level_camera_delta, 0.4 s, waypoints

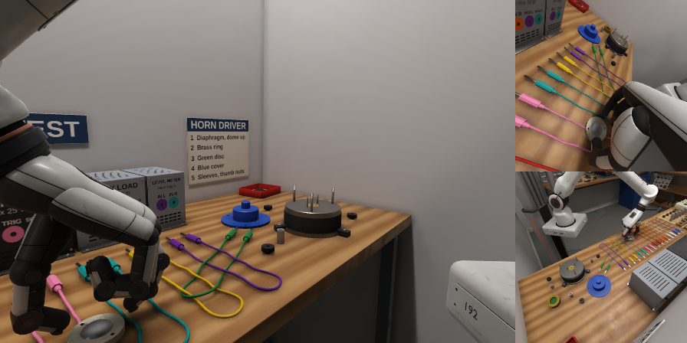R -184 215 303, -7 100 -7, 75 10 65, 33, tips 22 29 160, 22 105 162, 9 62 105, -14 57 93, -30 55 85. Base. Camera 1038, 0 14 99, 100 0 0

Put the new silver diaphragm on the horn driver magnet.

R501521500500500500501t501500501m500500499r500500499l501500499 B500500500
